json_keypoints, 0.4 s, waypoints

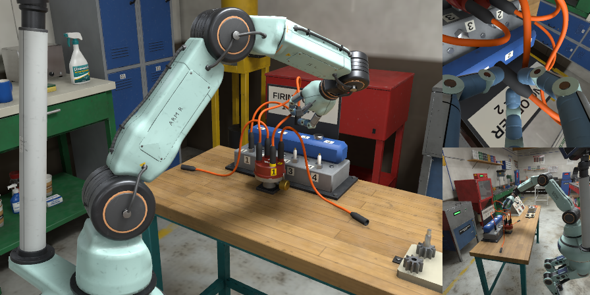R 576 -61 1041, 37 71 -60, 37 48 80, 20, tips 0 -24 147, 13 3 147, -15 4 148. Base. Camera -488 -601 1392, 74 57 -36, 61 -80 -2
{"arm": {"points": [531.5, -146.4, 1113.1, 568.6, -70.6, 1025.5, 583.2, -51.7, 1057.0], "thumb": [0.0, -24.2, 146.5], "index": [13.3, 2.7, 146.7], "middle": [-15.0, 4.0, 148.0]}, "base": [0.0, 0.0, 0.000]}

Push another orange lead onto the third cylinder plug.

{"arm": {"points": [566.9, -137.8, 1041.2, 601.2, -51.7, 964.0, 606.6, -39.2, 984.1], "thumb": [0.0, -24.3, 146.6], "index": [-2.0, 1.7, 140.0], "middle": [1.7, 1.0, 140.2]}}
